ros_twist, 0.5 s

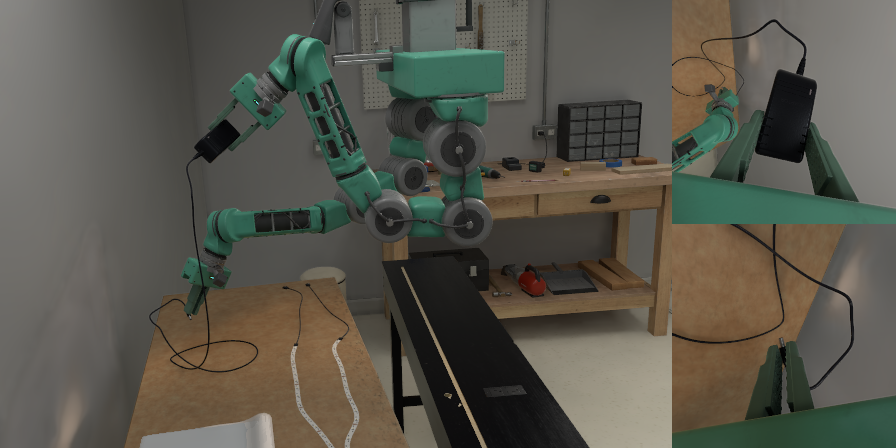R 626 59 981, 46 15 -87, 64 63 44, 8. L 487 197 1433, 76 -8 -64, 64 -6 77, 48. Base. Camera 330 1610 1633, -5 -96 -28, -100 7 -6

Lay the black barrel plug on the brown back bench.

right_twist: {linear: {x: -0.081, y: -0.051, z: -0.085}, angular: {x: 0.30, y: 0.11, z: -0.65}}
right_gripper: {position: 0.000}
left_twist: {linear: {x: 0.000, y: 0.000, z: 0.000}, angular: {x: 0.00, y: 0.00, z: 0.00}}
left_gripper: {position: 0.039}
cmd_vel: {linear: {x: 0.000, y: 0.000}, angular: {z: 0.000}}
